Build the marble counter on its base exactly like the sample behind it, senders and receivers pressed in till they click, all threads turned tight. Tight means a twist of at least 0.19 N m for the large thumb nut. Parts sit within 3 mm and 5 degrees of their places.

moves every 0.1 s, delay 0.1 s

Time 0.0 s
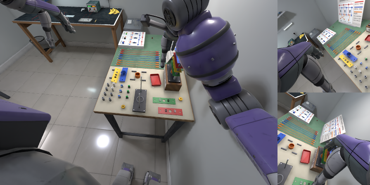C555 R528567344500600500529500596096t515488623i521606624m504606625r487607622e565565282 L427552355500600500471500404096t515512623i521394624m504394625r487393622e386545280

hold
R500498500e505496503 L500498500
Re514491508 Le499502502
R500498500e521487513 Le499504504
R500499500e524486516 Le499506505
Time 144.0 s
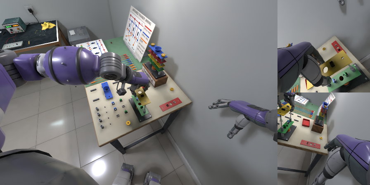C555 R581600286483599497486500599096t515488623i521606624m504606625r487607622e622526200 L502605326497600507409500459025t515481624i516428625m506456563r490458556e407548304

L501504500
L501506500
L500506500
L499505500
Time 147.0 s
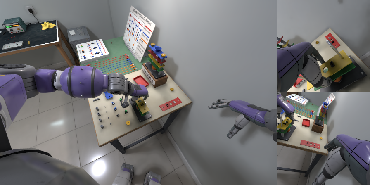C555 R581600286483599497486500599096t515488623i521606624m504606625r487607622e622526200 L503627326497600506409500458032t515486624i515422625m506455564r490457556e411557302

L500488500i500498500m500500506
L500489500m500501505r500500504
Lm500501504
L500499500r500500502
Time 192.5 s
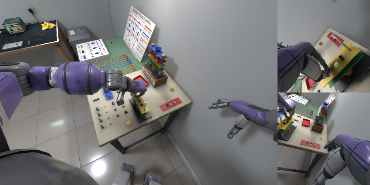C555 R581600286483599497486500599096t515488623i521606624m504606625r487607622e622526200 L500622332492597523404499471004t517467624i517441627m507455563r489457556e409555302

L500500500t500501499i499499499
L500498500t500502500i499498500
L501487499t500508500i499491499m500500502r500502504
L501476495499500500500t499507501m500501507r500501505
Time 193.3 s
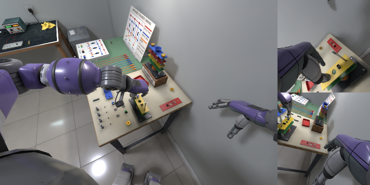C555 R581600286483598497486500599096t515488623i521606624m504606625r487607622e621526200 L499611319494599516406500467015t515474625i515432625m507456569r490459564e405552301

L464521483491495497500m500500502
L465538499491495497500m500500502
L471548511492496497500
L477549513494496497500m499500502
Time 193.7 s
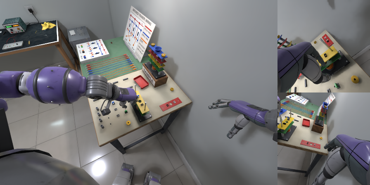C555 R581600286483598497486500599096t515488623i521606624m504606625r487607622e622526200 L487622316497600505408499461015t515474625i515432625m507456571r490460566e397550293

L484545511496497498500m499500502
L490540506m500500502
L497529502500500499500m500500502
L499522500
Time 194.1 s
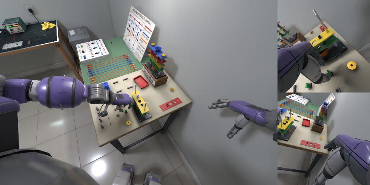C555 R581600286483599497486500599096t515488623i521606624m504606625r487607622e622526200 L481641319500600500409499459015t515474625i515432625m506457574r490460566e397556291

L500511500
hold
hold
hold
L500500500499499500500t500494500i500504500
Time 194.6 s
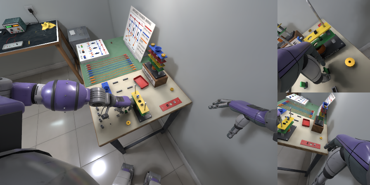C555 R581600286483599497486500599096t515488623i521606624m504606625r487607622e622526200 L481644319500600500409500459015t515474625i515432625m506457574r490460566e398557291

L499500501
L500499501t500494500i500505500
Lt500494500i500505500
L500500500t500495500i500505500
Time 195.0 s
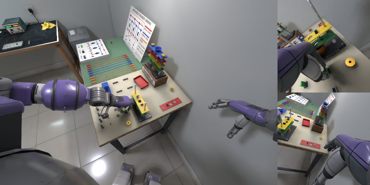C555 R581600286483599497486500599096t515488623i521606624m504606625r487607622e622526200 L481643320500600499409500458006t515468625i515437625m506457574r490460566e398557291

Lt499495500i500505500
Lt500497499i500503499
Lt501490496i502509497m500500498r500500498
L500500500t502484494i503514495m500500497r500500497
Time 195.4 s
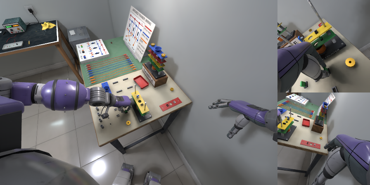C555 R581600286483599497486500599096t515488623i521606624m504606625r487607622e622526200 L481643320500600499409500458002t515465625i516440625m506456574r490460566e398557291

Lt502482493i503516494m500500497r500500497
L500498500t502483494i502517494m500500497r500500497
L501488499m500500497r500500497
L502476498m500500497r500500497
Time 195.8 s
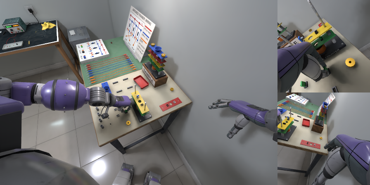C555 R581600286483598497486500599096t515488623i521606624m504606625r487607622e622526200 L481643319500600499409499458000t515463624i516440625m506456570r490460562e398557291

L507463495m500500497r500500497e493483502
L511455491
L517451489500501500500m500500497r500499497
L522454490
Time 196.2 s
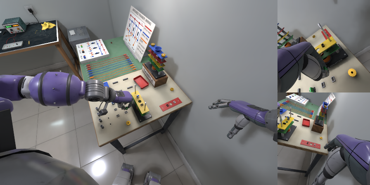C555 R581600286483599497486500599096t515488623i521606624m504606625r487607622e622526200 L485624316500600500409500458000t515464624i516440625m506456567r490459558e395550291

L532464497m500500497
L540479507m500500497r500499499
L540493513500500500500
L533504514
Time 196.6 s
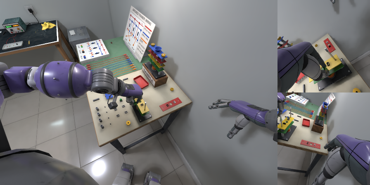C555 R581600286483599497486500599096t515488623i521606624m504606625r487607622e622526200 L500614317500600500409500459000t515464624i516440625m506456563r490458556e404552300

L519511508
L508513504
L501510501
hold
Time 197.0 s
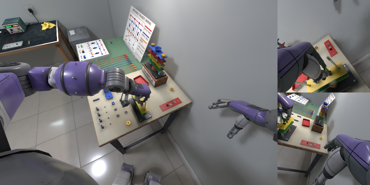C555 R581600286483599497486500599096t515488623i521606624m504606625r487607622e622526200 L505619320500600500409500459000t515464624i516440625m506456563r490458556e410556302

L500501500
hold
hold
L499501500501499498500
L498502499502497496500
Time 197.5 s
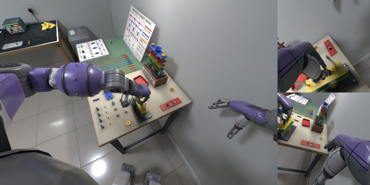C555 R581600286483599497486500599096t515488623i521606624m504606625r487607622e622526200 L505619320501600500409501458000t515464624i516440625m506456563r490458556e409557302

L498503499
L499504499501499498500
L499505501501501499500
L498505501501501499500
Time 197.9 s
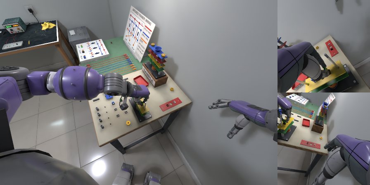C555 R581600286483599497486500599096t515488623i521606624m504606625r487607622e622526200 L505620319504600502410505456000t515464624i516440625m506456563r490458556e408558300

L498505502501501498500
L497505502
hold
hold
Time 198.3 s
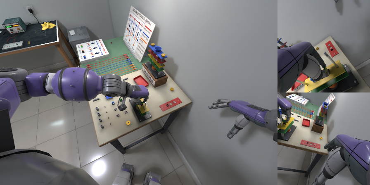C555 R581600286483599497486500599096t515488623i521606624m504606625r487607622e622526200 L505621320507600503410507458000t516464624i516440625m506456563r490458556e407558299

hold
L497505501500501499500t503475490i505525489m500499500r500499500
L497505501501502498500t504469485i506531484
L497505501501501498500t504469485
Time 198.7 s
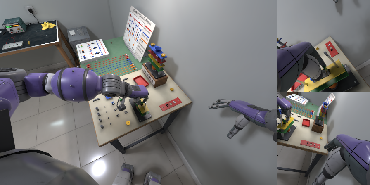C555 R581600286483598497486500599096t515488623i521606624m504606625r487607622e622526200 L504621320508600503409509459000t516463624i516440625m506456563r490457556e406558299

L497505502501501498500t503469485i506532484
Li506532483
hold
hold
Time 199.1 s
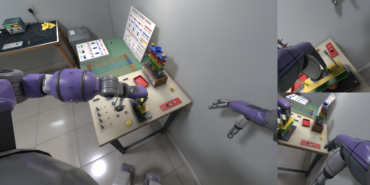C555 R581600286483598497486500599096t515488623i521606624m504606625r487607622e622526200 L504621320511599504409512460000t516463624i516441625m506455563r490457556e405558298

L498505502500500501500e501498502
L498506502500501501500
L498507503
L498508503500501502500
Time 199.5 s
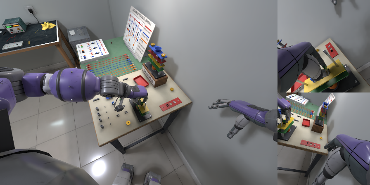C555 R581600286483599497486500599096t515488623i521606624m504606625r487607622e622526200 L504622320511599504409512461000t516463624i516441625m506455563r490457556e405557299

hold
hold
hold
hold
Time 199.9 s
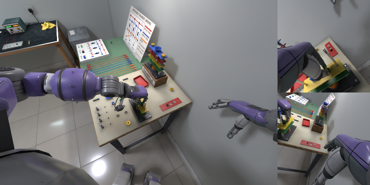C555 R581600286483598497486500599096t515488623i521606624m504606625r487607622e622526200 L504622321510599504408511462000t517463624i516441625m506455563r490457556e405557299

L499503500499498502500
L501501499498496503500
L501501498498496503500
L501501498499497502500
L501500499500497502500
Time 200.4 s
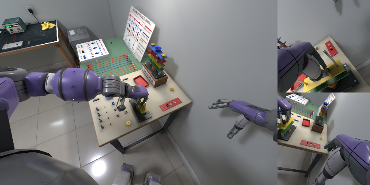C555 R581600286483599497486500599096t515488623i521606624m504606625r487607622e622526200 L504622320507600503410508458000t515463624i516441625m506455563r490457556e407558299

L501500500499497502500
hold
L500500501
hold
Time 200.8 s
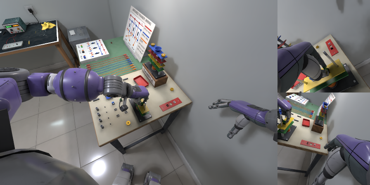C555 R581600286483599497486500599096t515488623i521606624m504606625r487607622e622526200 L504622320505600502411506455000t515463624i516441625m506455563r490457556e407558299

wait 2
Lt503476490i504524489
Lt501491497i501509497
Lt500501500i500499500
Lt500501500
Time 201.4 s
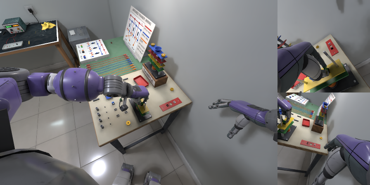C555 R581600286483599497486500599096t515488623i521606624m504606625r487607622e622526200 L504622320505600502411506455001t515464624i517440625m506455563r490457556e407558299

L500500500t500501500i500499500
L500498500t500502500i499498500
L499488500t500507500i499495500m500500502r500501501
L494479500499501500500t500509500i499493500m500500504r500502505
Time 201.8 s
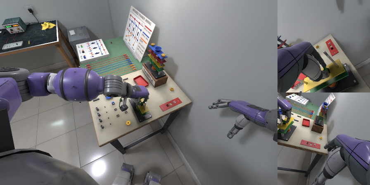C555 R581600286483599497486500599096t515488623i521606624m504606625r487607622e622526200 L504622320505600502411506455005t515466624i516438625m506455563r490457556e407558300

L476481501496505499500t500506500i500495500m500501504r500501505
L458490503493509498500i500499500m500503505r500501506
L448501504491510497500m500502505r500501505
L445509505490510497500m500500503r500501504
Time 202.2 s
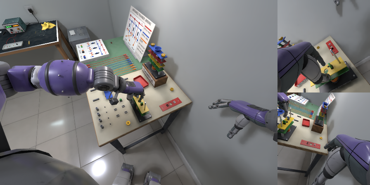C555 R581600286483598497486500599096t515488623i521606624m504606625r487607622e622526200 L493615321506600496408504462014t515474624i515432625m507457569r490459563e396546295

L445515506489510498500m500500502
L446518506490510498500m500500502
L449520505490510498500m500500502
L448520505490510499500
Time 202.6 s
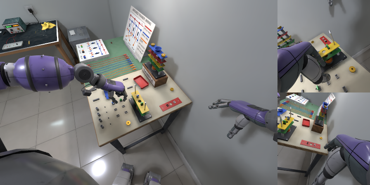C555 R581600286483598497486500599096t515488623i521606624m504606625r487607622e622526200 L471621322508598480403502475014t515474624i515433625m507458572r490460566e390543288

L450518504490510499500m500499502
L448519504490511499500
L449520504490511500500
L454521504491509501500e513512512
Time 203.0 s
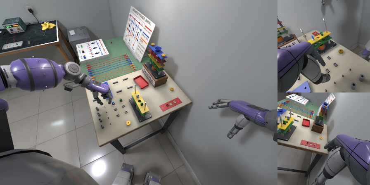C555 R581600286483599497486500599096t515488623i521606624m504606625r487607622e622526200 L452628324506594467401502487014t515474624i515433625m507457574r490460566e391545288

L467527503493507501500
L483530502
L494529499
L498520500500501501500
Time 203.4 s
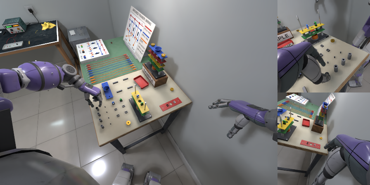C555 R581600286483599497486500599096t515488623i521606624m504606625r487607622e622526200 L438638325502591458400501496014t515474624i515433625m507457574r490460566e397552292

L500510500
hold
hold
hold
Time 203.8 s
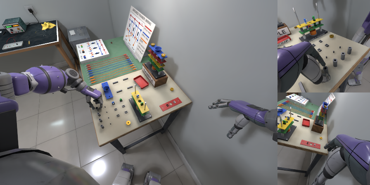C555 R581600286483599497486500599096t515488623i521606624m504606625r487607622e622526200 L437644325502591458400500497014t515474624i515433625m507457574r490460566e399555293

L500501500500499501500t500495500i500505500
hold
Lt500495500i500505500
Lt500495500i500506500
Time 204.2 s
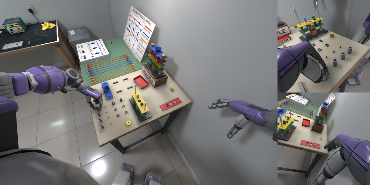C555 R581600286483599497486500599096t515488623i521606624m504606625r487607622e622526200 L437644325501591458400499496007t515469624i515437626m507457574r490460566e399555293

Lt500496500i500505500
Lt500495500i501506500
Lt500499499i500502499
Lt500495498i501507498m500500499
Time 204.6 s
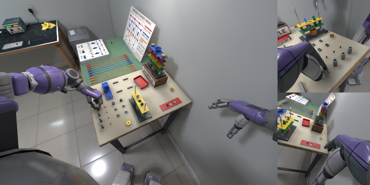C555 R581600286483599497486500599096t515488623i521606624m504606625r487607622e622526200 L437644325501591458400500496002t515466625i516441626m507457574r490460566e399555293

Lt501490497i502511496m500500497r500500497
Lt501487496i502513495
L500498500m500500497r500500497
L501489500t502487496m500500497r500500497
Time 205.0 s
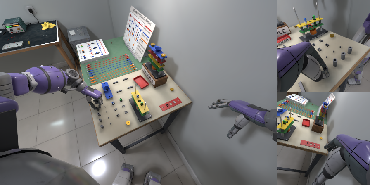C555 R581600286483599497486500599096t515488623i521606624m504606625r487607622e622526200 L437644325501591458400500496001t515466624i516443625m507457571r490460563e399555293

L503477501i502512496m500500497
L515468504500497500500m500500497r500500497
L527465508500494500500
L537465511499491500500m500500497r500499497
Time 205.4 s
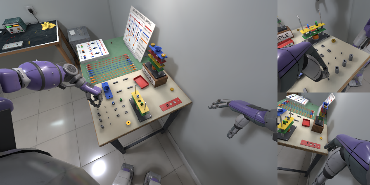C555 R581600287483599497486500599096t515488623i521606624m504606625r487607622e622526200 L442634326502591458400499494001t515466624i516443625m507456568r490459560e396551292

L540468511499491500500e499487505
L542470512500490500500m500500497r500499498
L542471512500490499500
L543470512500490499500m500499498r500499499
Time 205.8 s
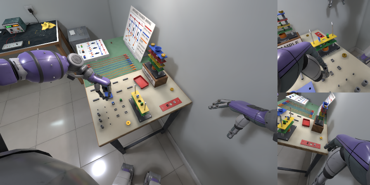C555 R581600286483599497486500599096t515488623i521606624m504606625r487607622e622526200 L461619331508591459402499479001t515466624i516443625m507456564r490458557e395545294

L543471512500490500500
L544470512500490500500
L542471512500491499500
L543471512500490499500e513491516
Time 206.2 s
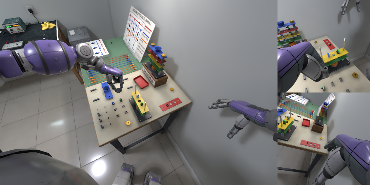C555 R581600286483599497486500599096t515488623i521606624m504606625r487607622e622526200 L479607336514591460406499465002t515465624i516443625m507455563r490457556e399543299

L541474511500490500500
L537480510500491500500
L530488509500493500500
L517501505500496500500
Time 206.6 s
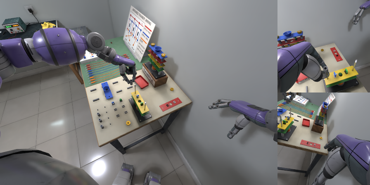C555 R581599286483599497486500599096t515488623i521606624m504606625r487607622e621526200 L494598340518591462411499454002t515465624i516443625m507455563r490457556e405540305

L507509502
L500510499
hold
hold
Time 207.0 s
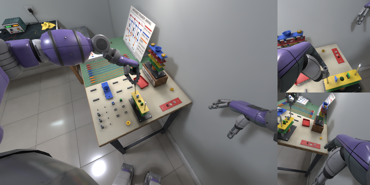C555 R581599286483599497486500599096t515488623i521606624m504606625r487607622e622526200 L496601340519591462412499453002t515465624i516443625m507455563r490457556e407541306

hold
L500501501
L500502501501500499500
L500503501
L500504500
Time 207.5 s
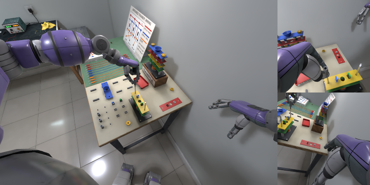C555 R581599286483599497486500599096t515488623i521606624m504606625r487607622e622526200 L496601341520591463412500453002t515465624i516443625m507455563r490457556e407542305

L500505500
L500506500
L500505500
hold
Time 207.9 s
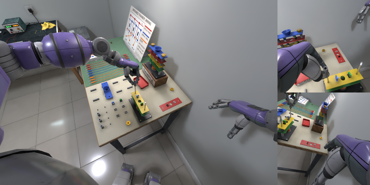C555 R581599286483599497486500599096t515488623i521606624m504606625r487607622e622526200 L496604341520591463412500453002t515465624i516443625m507455563r490457556e407543305

hold
hold
L500509500
L500519500
L500528500
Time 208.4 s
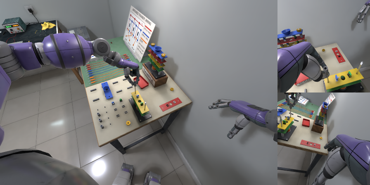C555 R581599286483599497486500599096t515488623i521606624m504606625r487607622e622526200 L496606341520591463412500453002t515465624i516443625m507455563r490457556e408544306

L500530500e507511501
L500527500
L499522500
L500517500
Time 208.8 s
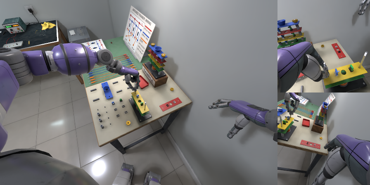C555 R581600286483599497486500599096t515488623i521606624m504606625r487607622e622526200 L496618341520591463412500453002t515465624i516443625m507455563r490457556e411549306

L500512500
L500506500
hold
hold
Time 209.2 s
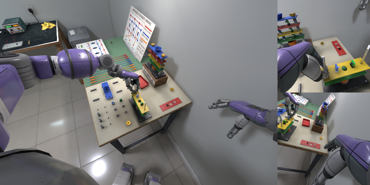C555 R581600286483599497486500599096t515488623i521606624m504606625r487607622e622526200 L496622341520591463412500453002t515465624i516443625m507455563r490457556e411551306

L500500500t502490497i502509497
L500500500500499501500t501497499i501503499
Lt500501500i500499500
L500498501500500500500i499499500
L497490505t500502500i499498500
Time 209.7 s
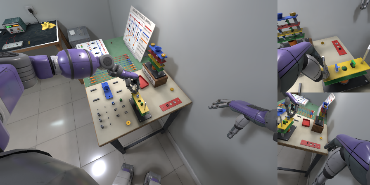C555 R581600286483599497486500599096t515488623i521606624m504606625r487607622e622526200 L496622341519591463412499452004t515467624i516441626m507455563r490457556e411551306

L492482510500501500500t500502500
L481481512500503500500t500506500i500494500m500500502r500501501
L470487508499505500500i500493500m500501505r500501505
L462498494499508500500m500501504r500501505
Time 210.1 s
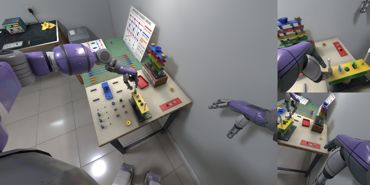C555 R581600286483599497486500599096t515488623i521606624m504606625r487607622e621526200 L491616345519591463411500455010t515471624i516437626m507455564r490458557e408548305

L457509481500510500500i499497500m500502505r500501506e479497484
L457516472500512500500m500502504r500501505e478498482
L459516472500511500500m499501504r500501504e481499482
L459518471499511500500e482500482
